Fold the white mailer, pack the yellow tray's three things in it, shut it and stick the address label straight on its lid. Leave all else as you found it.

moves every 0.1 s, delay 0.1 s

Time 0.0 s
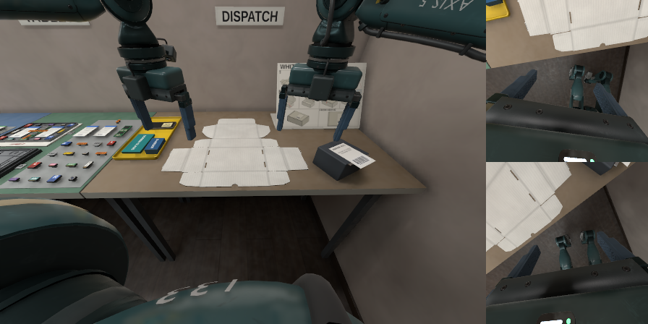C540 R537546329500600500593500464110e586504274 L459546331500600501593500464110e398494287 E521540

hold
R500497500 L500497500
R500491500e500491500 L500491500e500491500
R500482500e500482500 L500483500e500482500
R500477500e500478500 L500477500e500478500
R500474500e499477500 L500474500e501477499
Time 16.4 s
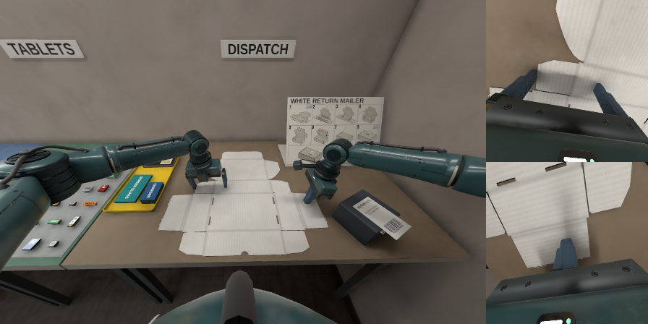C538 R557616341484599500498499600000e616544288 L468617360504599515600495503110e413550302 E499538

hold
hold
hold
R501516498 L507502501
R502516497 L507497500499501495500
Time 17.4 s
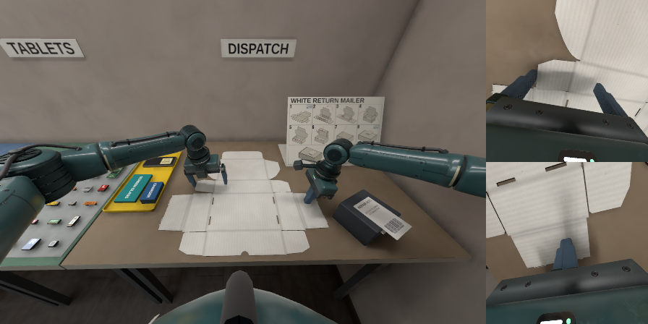C538 R557616341484599501498499600000e616544287 L469611360510598514599489503110e410548301 E499538

L516481500500501486500
L517482501500501485500
L514486501500501484460
L496492501499501482460
L476499501498501482460
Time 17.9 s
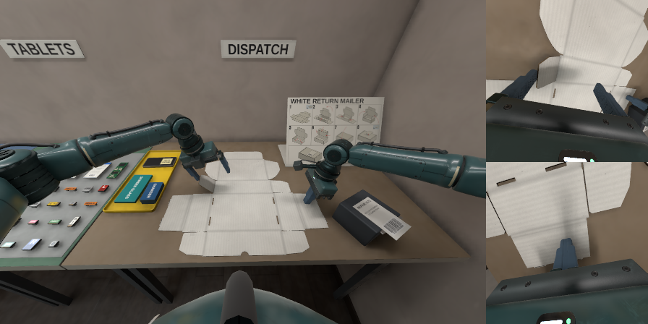C538 R557616341484599501497499600000e616544287 L473599360534593515594465502103e402549296 E499538

L467511502498501483460
L470521503498501484460
L480528504497501487460
L490527504497502490460
L501517503497503491460
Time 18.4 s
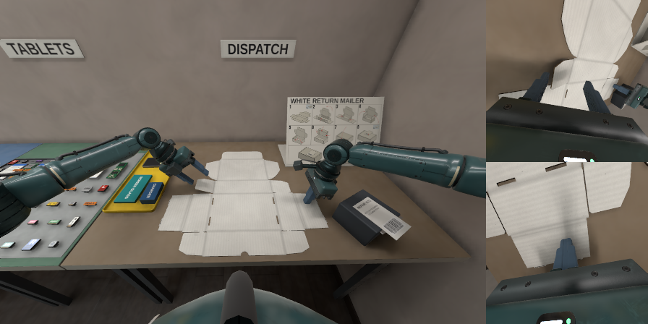C538 R557616341484599501497499600000e616544287 L459607360558581511581442502063e394558288 E499538

L507507501497503491461
L508500500496503491500
L507498500496503491500
L509499499497504493500
L512502499497504495500
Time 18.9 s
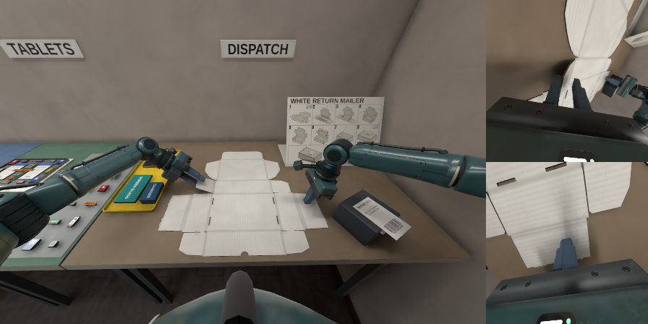C538 R557616341484599501497499600000e616544287 L461611360572570503570428502018e397564289 E499538

L514505500e507501507
Re499504501 L513506501499502500485
L511504504503502500500
L508504506506501500500
L506504505505501500500
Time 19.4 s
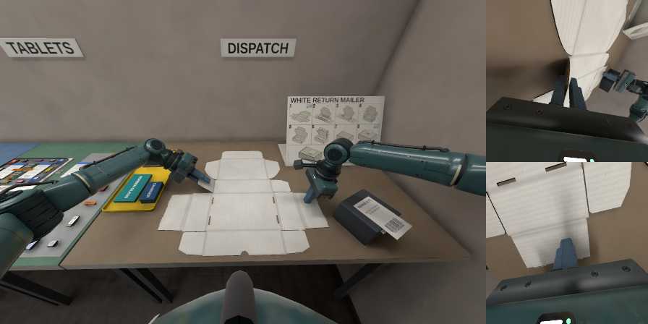C538 R557616341484599501498499600000e616543287 L467612360574567499567426498003e401565291 E499538

hold
L507503502
hold
L507503501
hold
L507503501502502499500
L507500499507506498500
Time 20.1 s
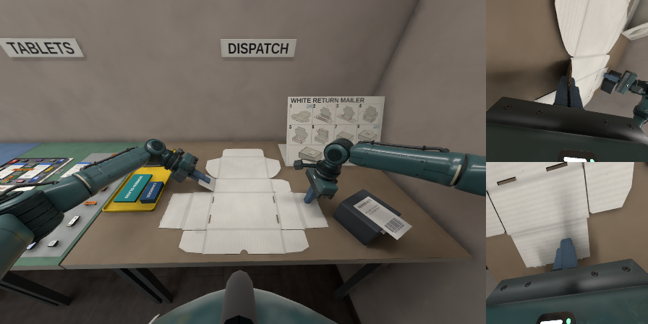C538 R557616341484599501498499600000e616543287 L467612361574567501567426496002e401565291 E499538

L506497496513513496500
L506494492520522495500
L505493489525528496500
L504494486531532495500
L504496484536534495500
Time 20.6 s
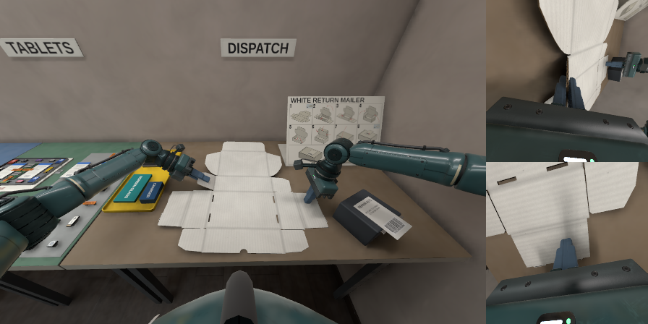C538 R557616341484599501498499600000e616543287 L467609359578562503556431454008e398568288 E499538

L503499483539536498500e496506494
L504500484541536502500e495502495
L504502486544535505500e494501494
L505503487546534507500
L507505488545533506500
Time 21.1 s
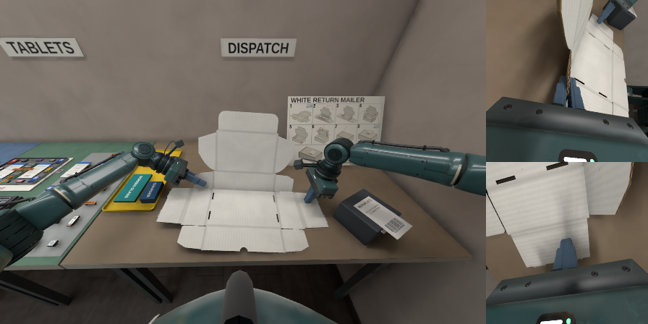C538 R558616341484599501498499600000e616543287 L466606353579561504511492401003e393570281 E499538

L508507486543533506500
L509507486540532507500
L510506487538530508500e496502494
L510505488534528508500e496500495
L511504489528524507500e497501496
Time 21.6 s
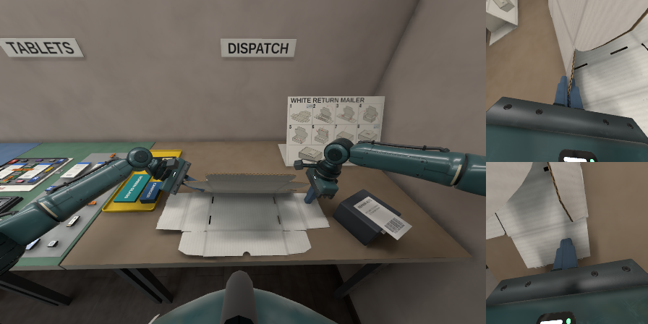C538 R558616341485599500497499600000e616543287 L466609347573568511457558431002e389572276 E499538

L510502492516516503500
L508500496503507498500
L507497501489495492500
L506495505477485488500
L505496509468478488500
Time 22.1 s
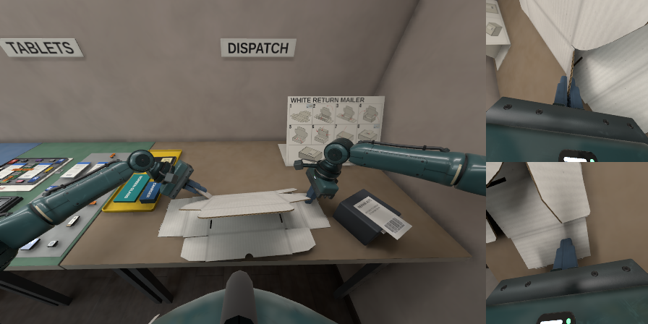C538 R558616341485599500497499600000e616543287 L466609346572569510450561438002e390572277 E499538

L506497511462473491500
L507498512460470495500
L506501512459469499500e509493514
L507504512459472500500e510493514
L507505511464477500540e511496513
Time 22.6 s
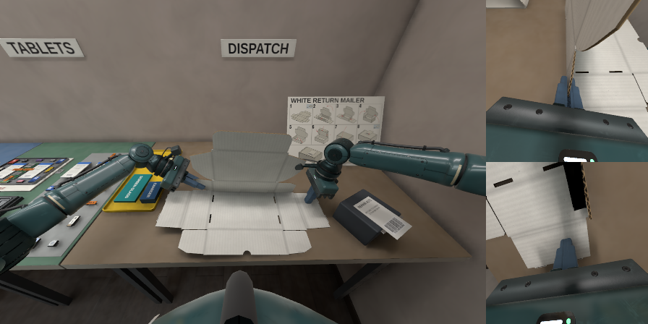C538 R558616341485599501498499600000e616543287 L466606351579562501500502400002e394571283 E499538

L507504507478486500500
hold
hold
hold
hold
